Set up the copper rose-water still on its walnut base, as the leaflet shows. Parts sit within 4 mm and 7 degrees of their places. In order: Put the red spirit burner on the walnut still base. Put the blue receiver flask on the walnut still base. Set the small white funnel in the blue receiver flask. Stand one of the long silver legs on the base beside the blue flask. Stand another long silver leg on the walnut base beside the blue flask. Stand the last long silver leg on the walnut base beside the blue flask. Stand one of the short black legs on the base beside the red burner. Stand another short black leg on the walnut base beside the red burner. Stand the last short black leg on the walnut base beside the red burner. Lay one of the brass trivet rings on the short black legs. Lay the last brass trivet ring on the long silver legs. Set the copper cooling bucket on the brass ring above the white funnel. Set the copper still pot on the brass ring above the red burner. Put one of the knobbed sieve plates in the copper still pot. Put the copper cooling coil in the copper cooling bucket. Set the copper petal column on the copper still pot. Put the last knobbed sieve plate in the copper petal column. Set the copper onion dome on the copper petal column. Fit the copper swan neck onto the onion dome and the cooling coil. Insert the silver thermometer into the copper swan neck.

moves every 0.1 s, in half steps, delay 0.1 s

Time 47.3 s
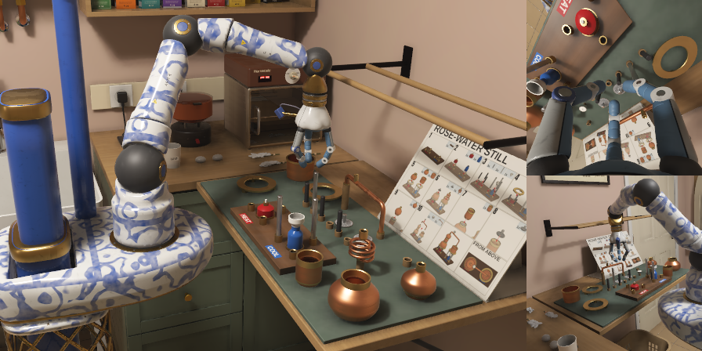C523 R537632596500600498580501560030t500477646i520511647m480512647e455555599

R523528540e521524520
R512528519e512516513
R503522507
R500512500
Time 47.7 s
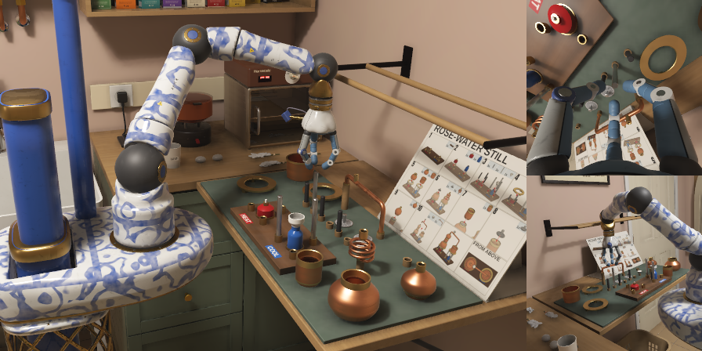C523 R541637604500600498580501560030t500477646i520511647m480512647e460561604

hold
hold
hold
R502514499t500504500i495498500m505497500
R502528499
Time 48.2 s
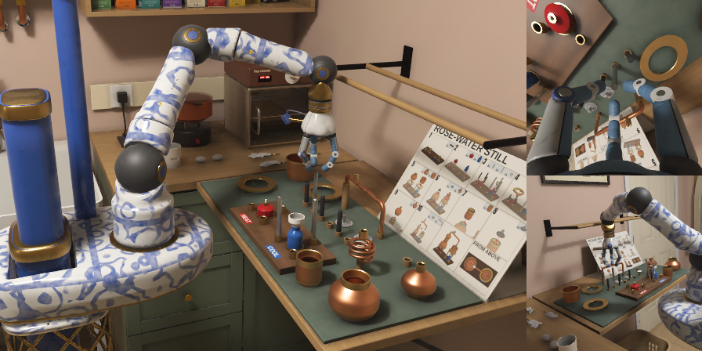C523 R541638604500600499580500560030t500477646i520511647m480512647e460562604

R500532500t500504500i495497500m505497500
R500526500t500504500i495497500m505497500
R500514500t500504500i496497500m505497500
Rt500504500i495497500m505497500
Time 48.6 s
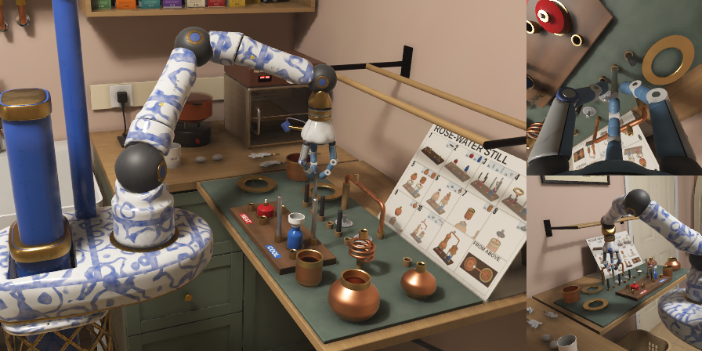C523 R541644604500600499580500560018t500482646i515509647m485508647e461563605

Rt500504501i495497500m505497500
Rt500504500i495497499m505497499
R500500500t500501500i498499499m502499499
Rt500505497i493496495m508496495
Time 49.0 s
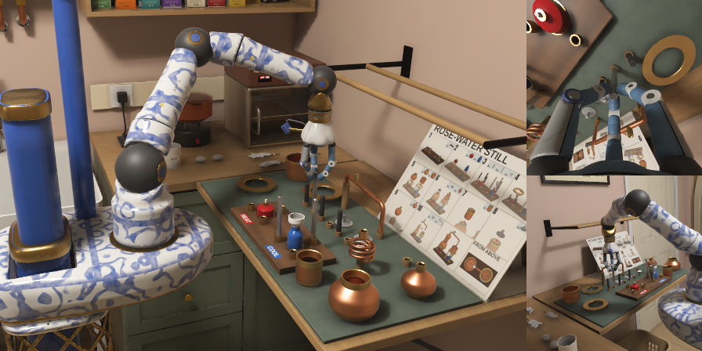C523 R541645604501600499580500560009t500486647i511506647m490506648e461563605

R500498500t500510494i487492491m514492491
R500486500t500513493i483490489m517490489
R499472498
R497462493
R492456480e488482487
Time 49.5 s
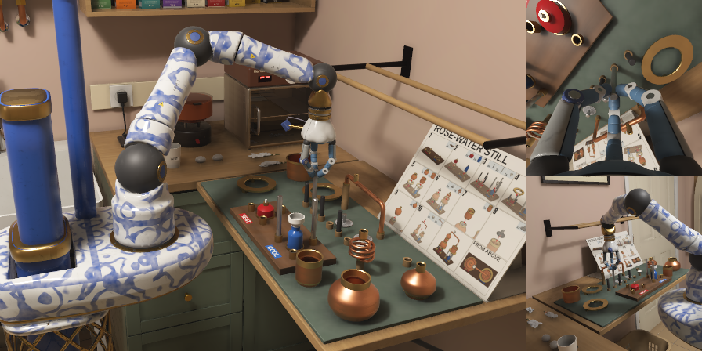C523 R541642604501600499580500560006t500487646i509505646m491505646e461562604

R481450454e480470478
R472448429e475460465
R470448413501500502500e473458455
R469452407e476460451
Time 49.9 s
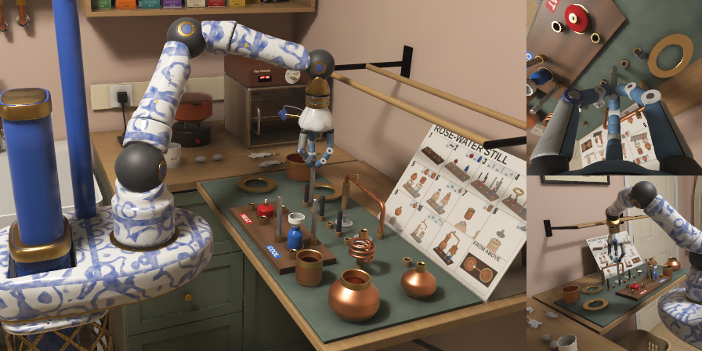C523 R537632595501600499580500560006t500487646i509505646m491505646e456556599

R472452403e480462450
R475452400e484466450
R480454396e489472451
R483458397
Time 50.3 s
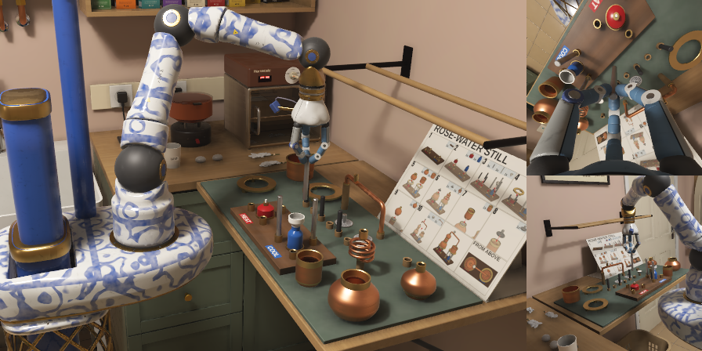C523 R531622575500600500580500560006t500487646i509505646m491505646e452547588

R480464396
R479472394497500503500
R479486399i485491491e504486462
R483504408e507490469
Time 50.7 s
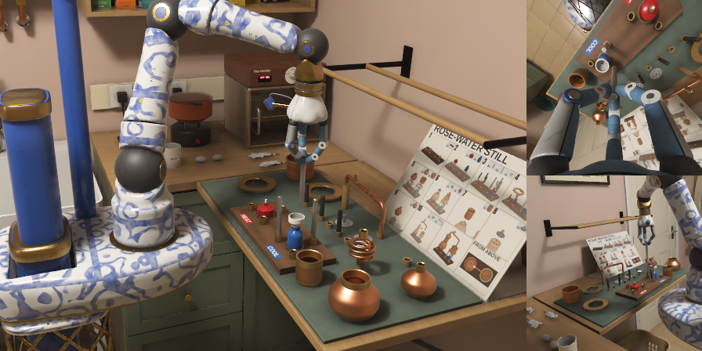C523 R527615553499600500580501560006t500487646i509505646m491505646e450542577

R483532431e509494479
R486558454e512500487
R490572476e518504497
R496572489
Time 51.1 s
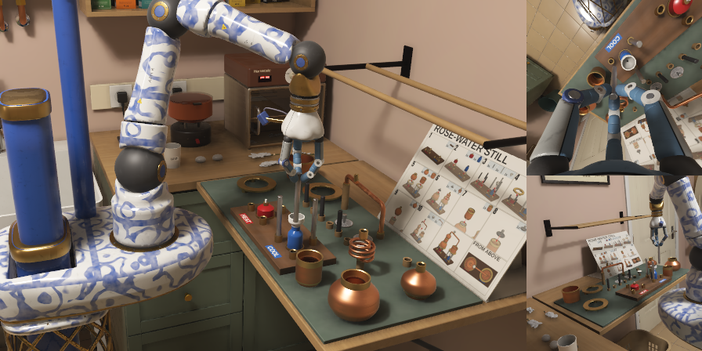C523 R524621537498600500580501560006t500487646i509505646m491505646e452541571

R499554496
R500532500
R500514500
R500504500
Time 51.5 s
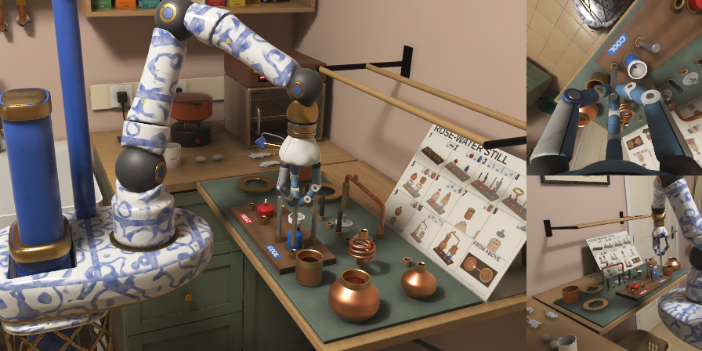C523 R523633536498600499580502560006t500487646i509505646m491505646e456542572

hold
hold
R499504503499500496500
R500512504498500494500
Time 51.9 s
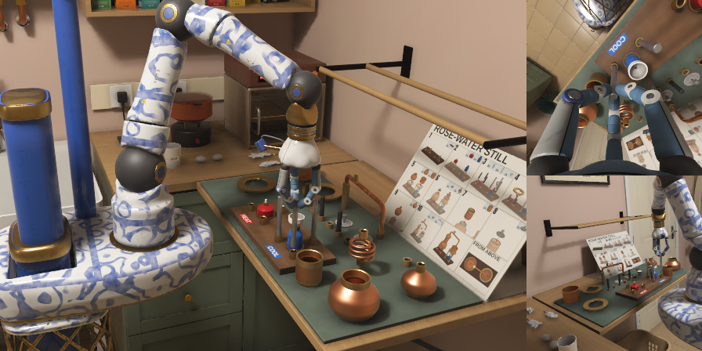C523 R523634536499600499580502560006t500487646i509505646m491505646e456542572

R499520503496500495500
R500526500
R502526499
R500520500
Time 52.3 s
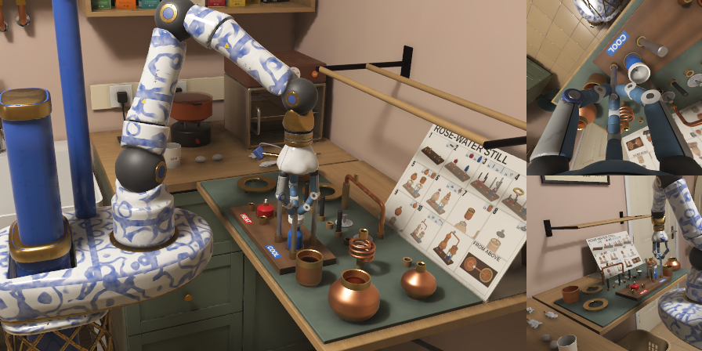C523 R523638536501600497580501560006t500487646i509505646m491505646e456542573

R500512500
hold
hold
Rt500510495i489493493m512492493
R500498500t500503499i496498498m504497498
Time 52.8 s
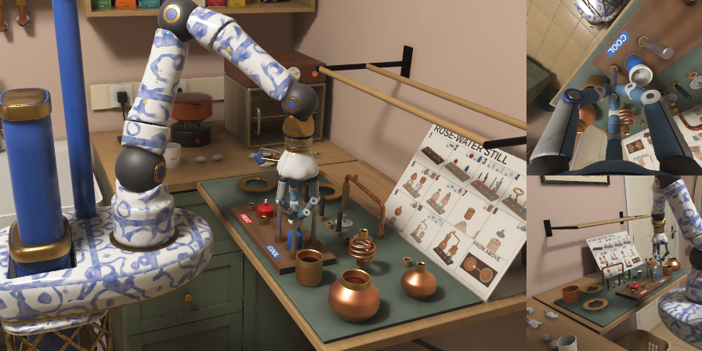C523 R523641536501600497580501560006t500487646i509505646m491505647e457542573

Rt500499500i501500500m499500500
R500498500t500499500i501501500m499501500
Rt500498500i501501500m499501500
R500496500t500498499i502501499m499501499
R500486500t500495499i506503499m494503499
R500474500t500492500i508505500m491505500
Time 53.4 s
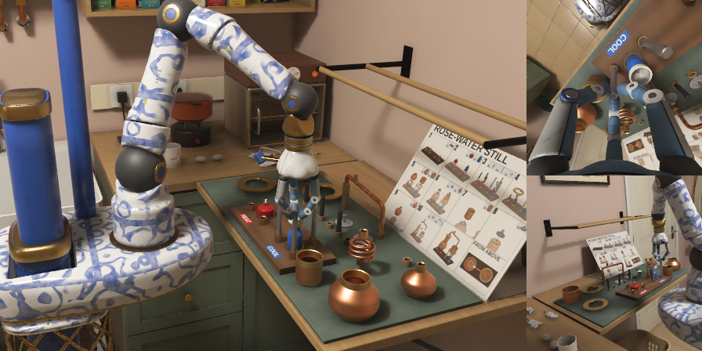C523 R523640536502600497580501560012t500484646i512507646m489506647e457542573

R502462506t500494501e485496500
R507456519e485498506
R518466545e492504518
R528480571503500501500e502512532
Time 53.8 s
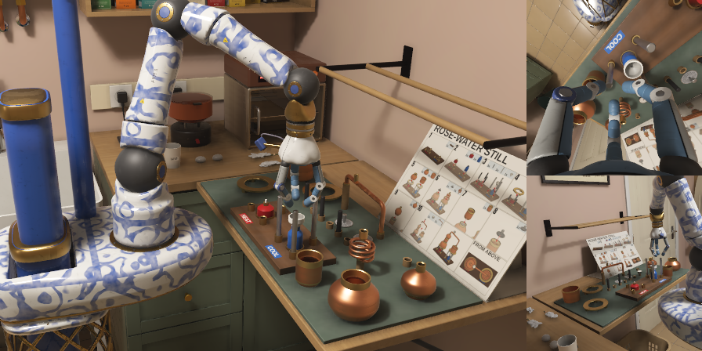C523 R524632539502600497580501560029t500477647i519511646m480511647e454541573

R536494589i501500500
R537504597
R537516599
R537526599503500501500
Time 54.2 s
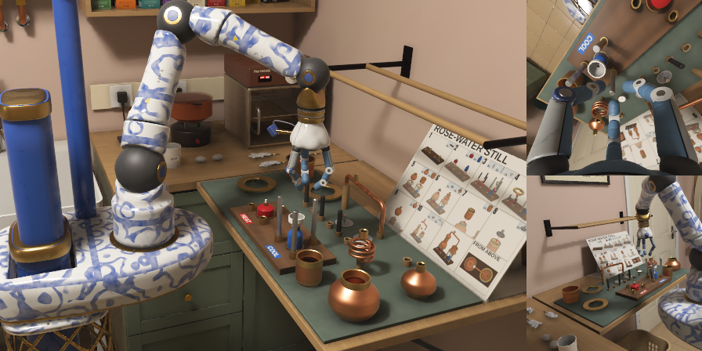C523 R531631558501600497580501560029t500477647i520511646m480511647e455545581

R539534597e530536553
R538538595e530540553
R537542593e530542548
R535542587e528542543
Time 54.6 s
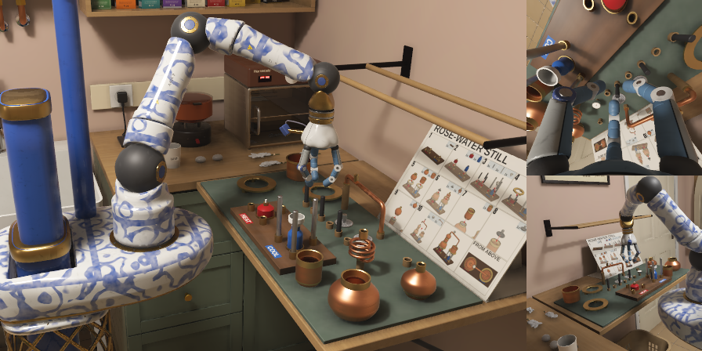C523 R539638579500600498580501560030t500477647i520511646m480511647e461552592

R529546572504500499500e527538535
R522548554
R513540527502500499500
R506528509
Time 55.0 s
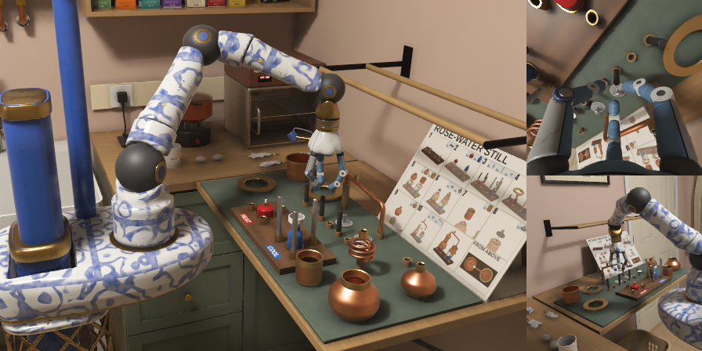C523 R545648593500600498580501560030t500477647i520511646m480511647e466561600

R500514500
R499506498
hold
hold
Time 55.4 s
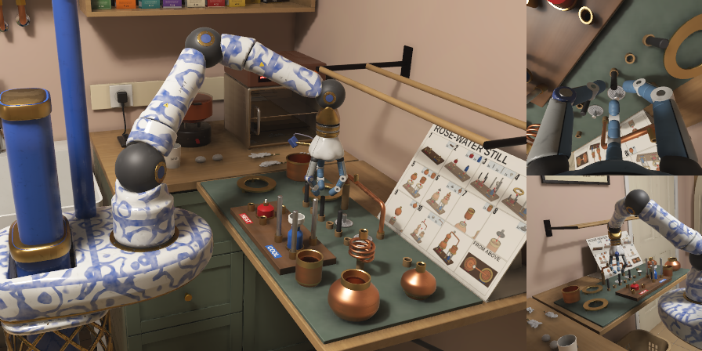C523 R545651593500600499580501560030t500477647i520511646m480511647e468562601

R499512498t500503500i498499500m503498500
R497526499502500499500t500506500i496498500m505497500
R500532500m505497500
R500526500t500506500i496498500m505497500
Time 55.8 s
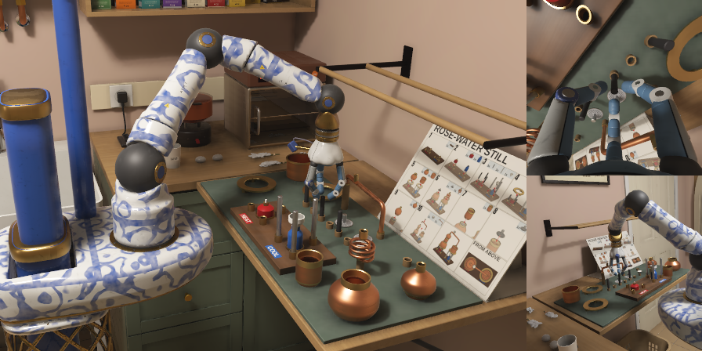C523 R545655593500600499580500560023t500481647i518510647m483510647e468563601

R499514498t500506500i496498500m505497500
R499504498t500506500i496498500m505497500
Rt500506500i496497500m506497500
Rt500506500i496497500m506497500
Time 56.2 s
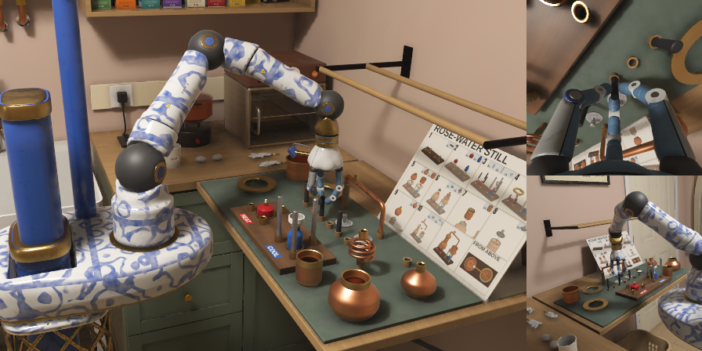C523 R545657593500600500580500560011t500488647i513508647m488506647e469564602

Rt500501499i499499500m502499499
Rt500505497i493496496m508495495
R500498500t500510494i487493492m514492491
R500488500t500514492i483491489m517490488
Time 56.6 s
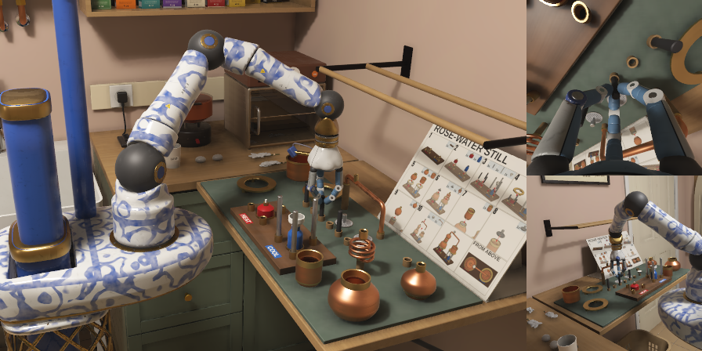C523 R545657593501600500580500560007t500490647i512507647m490505647e469564602

R500476500
R496468500e488492498
R489464500
R470466501
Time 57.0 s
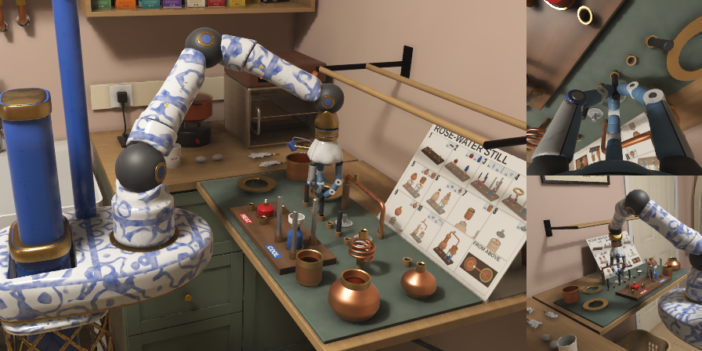C523 R544652593501600500580500560006t500491646i512507646m491505647e468563601

R448470499502500499500
R426470499503500501500
R416468499503500501500e424456472
R423472501503500501500e426462471
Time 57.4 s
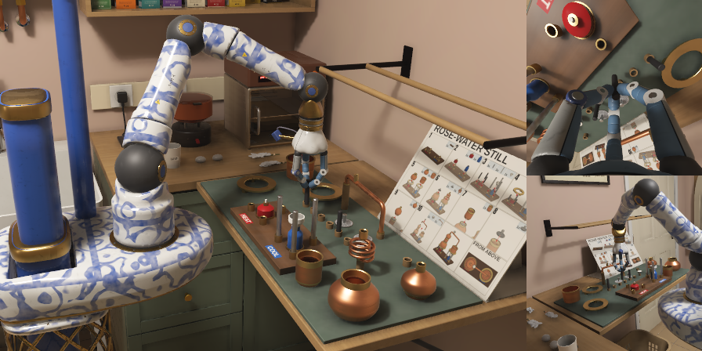C523 R532646593501600501580498560006t500491646i512507646m491505646e458555597

R435478500e441470472
R452494500
R468508502501500502500
R486516501
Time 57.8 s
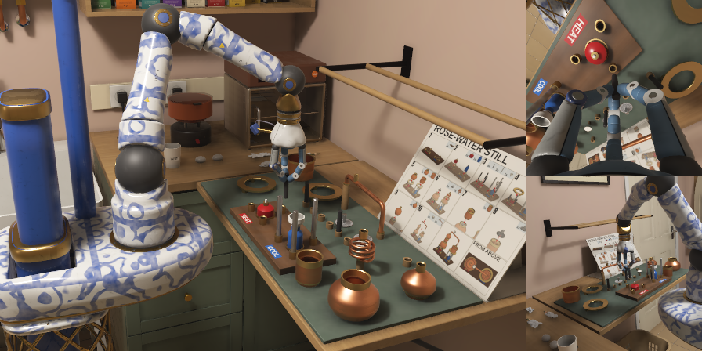C523 R520643593501600503580498560006t500491646i512507646m491505646e444548591

R496518500
R499512498
R500504500
hold
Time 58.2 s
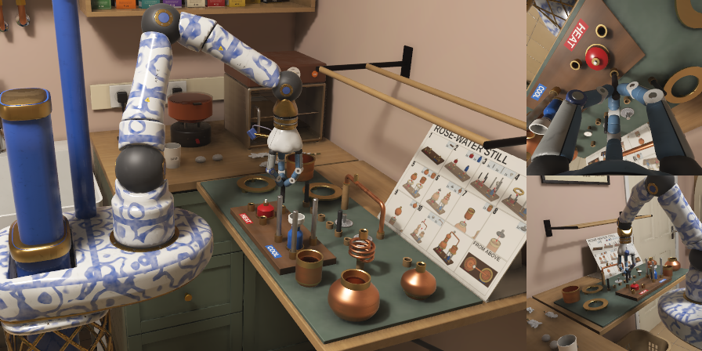C523 R518646593501600503580498560006t500491646i512507646m491505646e444548591

hold
R500508500
R498518501
R498524501
R500526500t500512494i484491490m516492490
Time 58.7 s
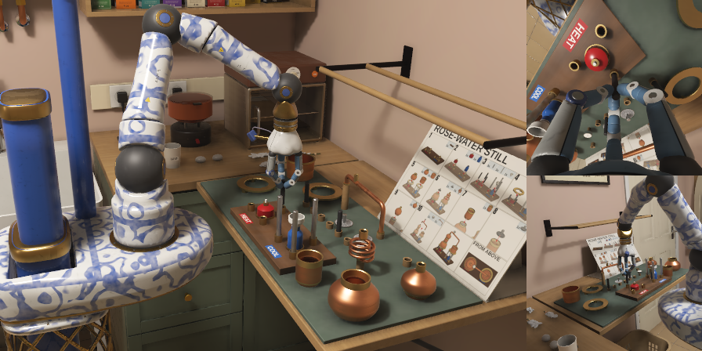C523 R518648593501600503580498560006t500491646i512507646m491505646e445549592

R500522500
R500518500
R500510500
hold
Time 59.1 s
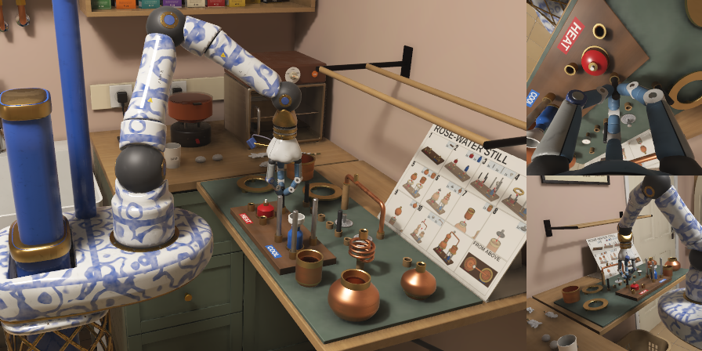C523 R518653593501600503580498560006t500491646i512507646m491505646e447550594

hold
hold
Rt500506497i492495496m509496496
R500498500t500500499i499500500m501500500
Rt500499500i501500500m499500500
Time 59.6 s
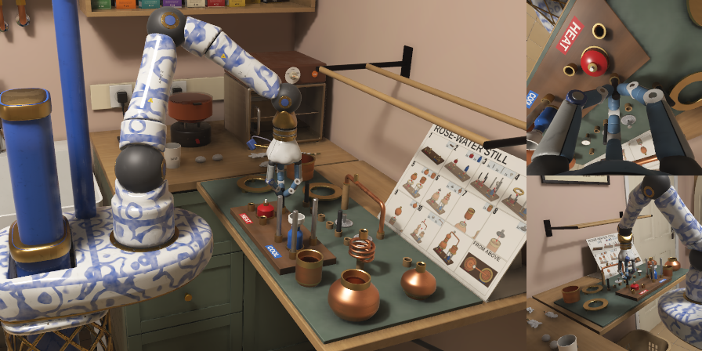C523 R518653593501600503580498560006t500490646i512507646m491505647e447550594

Rt500499500i501501500m499501500
Rt500498500i501501499m499501499
R500496500t500497499i502501499m498501499
R500484500t500491500i507504500m492505500
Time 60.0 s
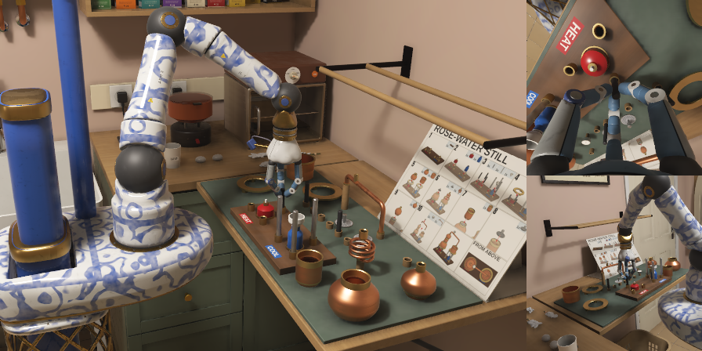C523 R518653593501600503580498560011t500488647i514508646m489506647e447550594

R500472500t500490500i508504500m491505500e488496496
R504460505i505503500m493504500
R512456514i501501500m497502500
R532468537498500501500
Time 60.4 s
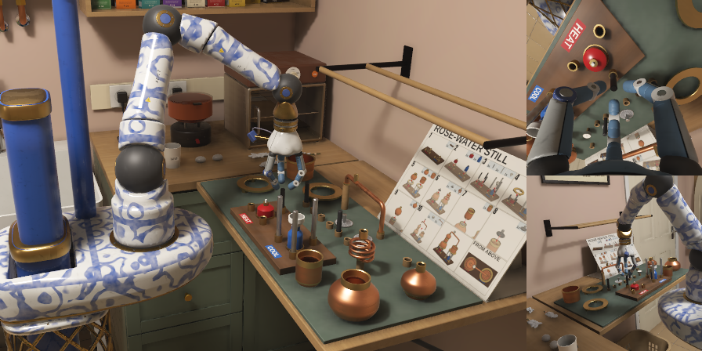C523 R519646594501600503580498560029t500478646i520512646m481511647e445549593

R551486557496500500500
R563504572
R563516572498500501500e550554555
R552522559498500501500
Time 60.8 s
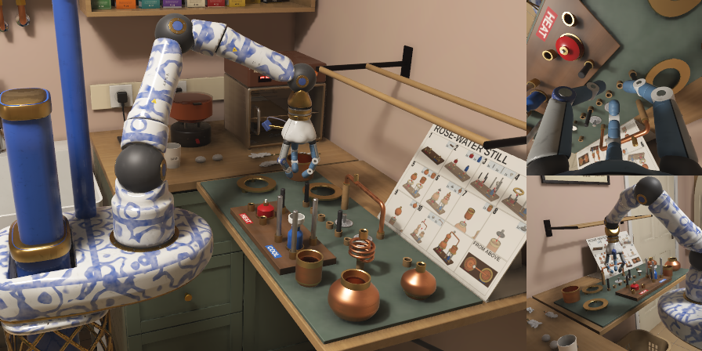C523 R530644607500600500580500560029t500477646i520512646m480511647e450555599

R537526543
R520526522
R507526508
R503516501
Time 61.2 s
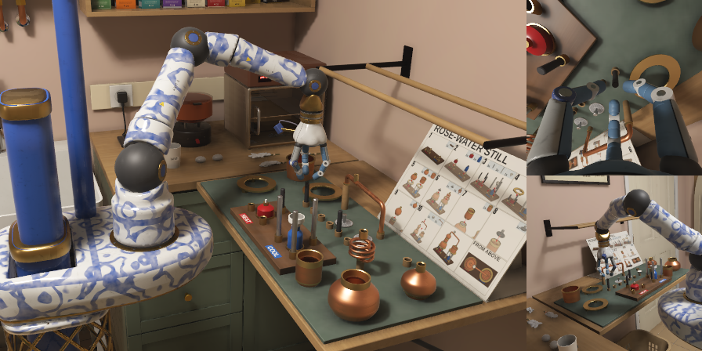C523 R536650614500600499580501560029t500477646i520512646m480511647e458563607

hold
hold
hold
R498514501t500502500i498499500m503499500
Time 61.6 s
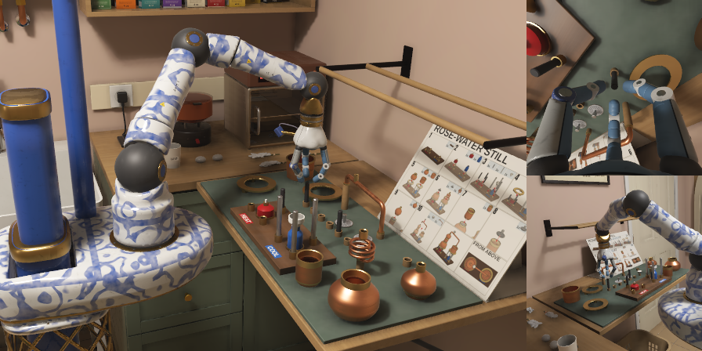C523 R537651614500600499580500560029t500477646i520512646m480511647e459564607

R498528501499500498500t500505500i496498500m504498500
R498532501m504497500
R500526500t500505500i496498500m504497500
R500514500t500504500i496498500m505497500
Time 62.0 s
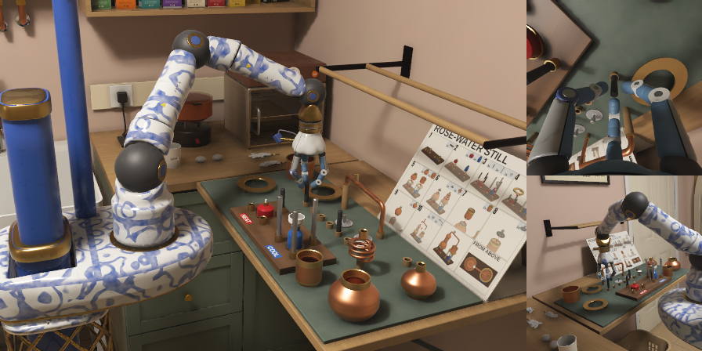C523 R536656614501600499580500560021t500482646i516510646m484509647e459565608

R500504500t500504500i496498500m505498500
Rt500504500i496497500m505497500
Rt500504500i496497500m505497500
Rt500505500i496497500m505497500
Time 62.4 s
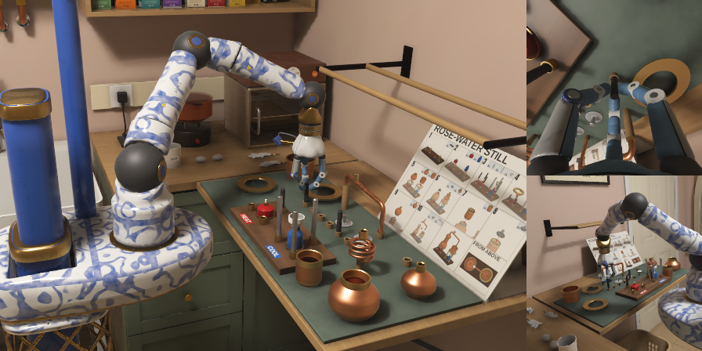C523 R536657614501600499580500560010t500487647i512507647m489506647e459566609

Rt500502499i498499499m503498498
Rt500506497i491495495m509495494
R500488500t500511493i485492490m515491489
R499474498t500512493i484491490m517490489e492494497
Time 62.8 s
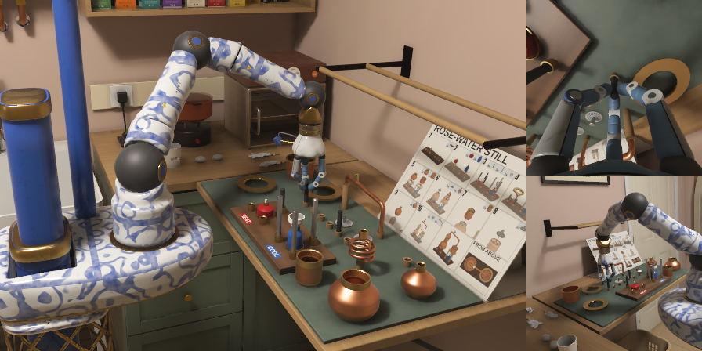C523 R536657614501600499580500560007t500488647i511506647m491505647e459566609

R495464498m516491490e487490494
R490462496
R468466485m515491490
R444470473
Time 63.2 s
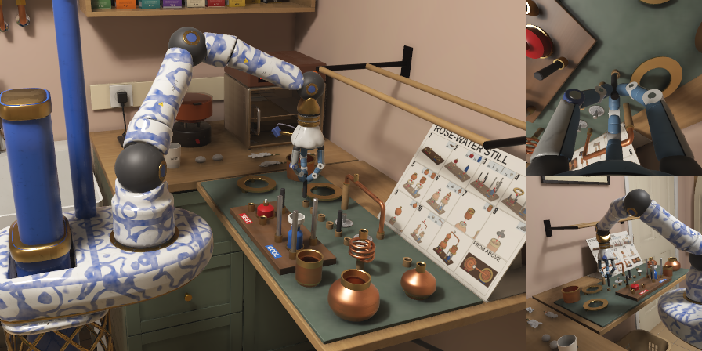C523 R535650614501600499580500560006t500489646i511506646m491505646e457563607

R423472464e431452463
R413472459e423450453
R408476457501500502500e421450443
R408478457e421454437
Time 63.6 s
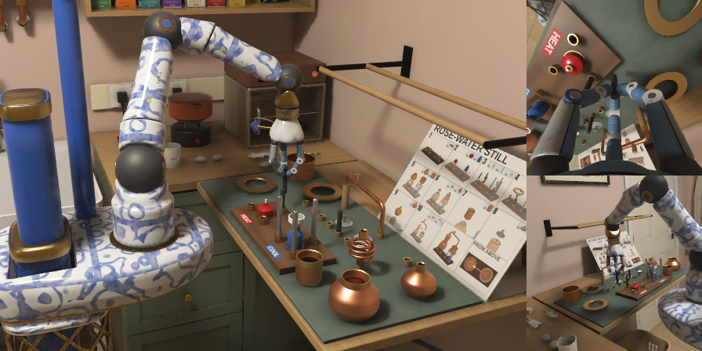C523 R518644606502600500580499560006t500489646i511506646m491505646e444553599

R415482461e428464438
R426486467e439476449
R445502475
R465516482
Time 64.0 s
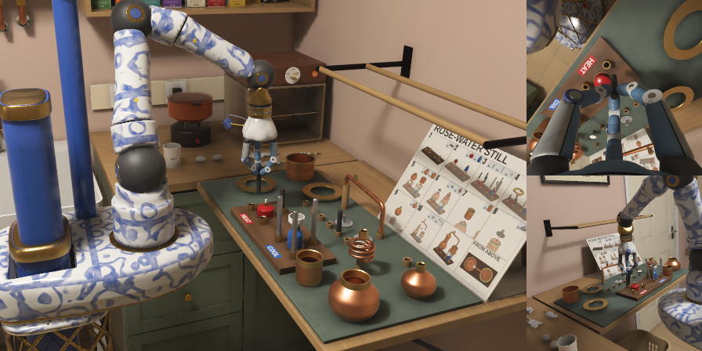C523 R501641598502600501580498560006t500489646i511506646m491505646e428545585

R482524492
R495522498
R499512498500500500500
hold
